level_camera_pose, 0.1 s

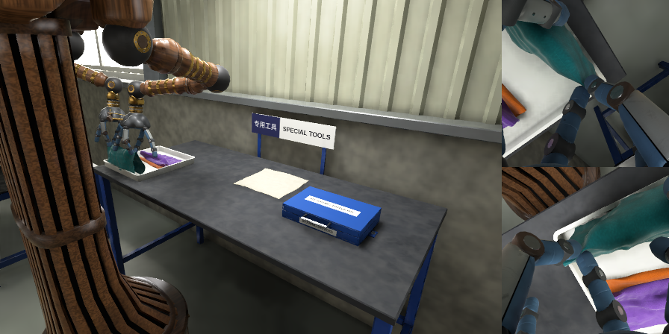R -541 450 1377, -8 98 -20, 37 22 90, 0, tips 0 -20 177, 115 0 177, 0 -2 177, -116 0 177. L -697 444 1497, -10 98 -19, -47 -22 -85, 0, tips 0 12 183, 116 0 177, 0 -6 182, -116 0 177. Base. Camera 579, 0 36 93, 100 -1 0
R365612594492598480537522590000t500500500i500500500m500500500r500500500 L326611624490598481453478415000t500500500i500500500m500500500r500500500 B500500500

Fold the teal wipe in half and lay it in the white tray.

R366613596t500523485m500468473r500500499 L327612626t500464476i501500500m500544468
